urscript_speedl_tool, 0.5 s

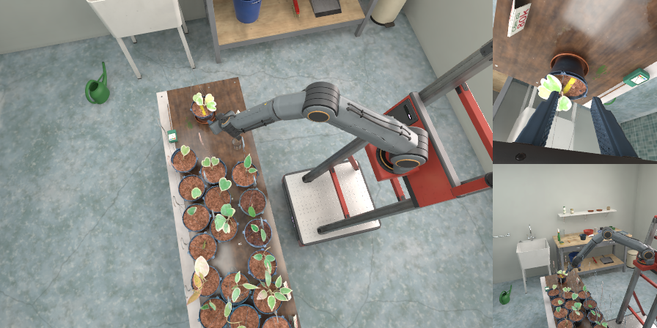R -171 1305 664, -39 77 51, -78 1 -62, 50. Camera 1543, -1 95 31, 100 1 0

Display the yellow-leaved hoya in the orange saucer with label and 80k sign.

halt
